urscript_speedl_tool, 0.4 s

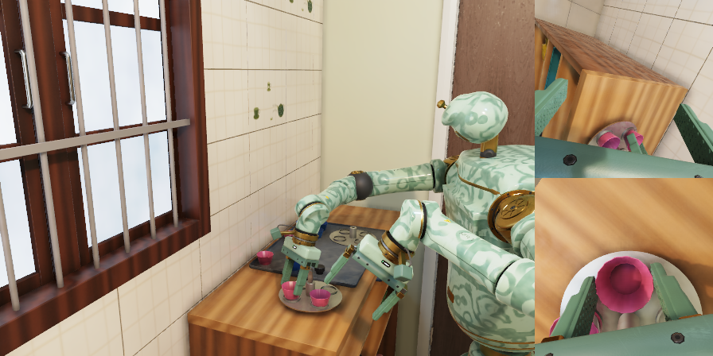R 58 556 1080, -27 95 -15, -49 0 87, 54. L 172 445 820, -54 82 15, -79 -57 22, 110. Base. Camera 609, 0 23 97, 100 1 0

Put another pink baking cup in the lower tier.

speedl(in_tool([-0.003, 0.000, 0.012, 0.00, 0.00, 0.00]), a=5) # right
rq_move(136) # right
speedl(in_tool([0.000, 0.000, 0.000, 0.00, 0.00, 0.00]), a=5) # left
rq_move(0) # left
set_base([0.000, 0.000, 0.000])
